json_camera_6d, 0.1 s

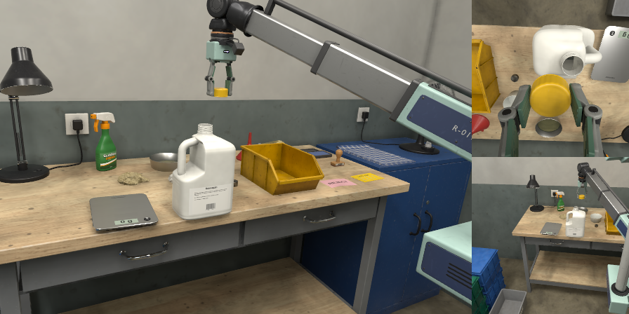R -47 -190 1074, -6 96 28, -84 10 -53, 46. Base. Camera 481, 6 -96 -27
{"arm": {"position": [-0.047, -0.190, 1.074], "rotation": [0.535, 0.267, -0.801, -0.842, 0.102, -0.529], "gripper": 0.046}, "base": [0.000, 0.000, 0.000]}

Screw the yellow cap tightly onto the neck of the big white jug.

{"arm": {"position": [-0.075, -0.187, 1.052], "rotation": [0.731, 0.232, -0.642, -0.679, 0.157, -0.717], "gripper": 0.036}, "base": [0.000, 0.000, 0.000]}
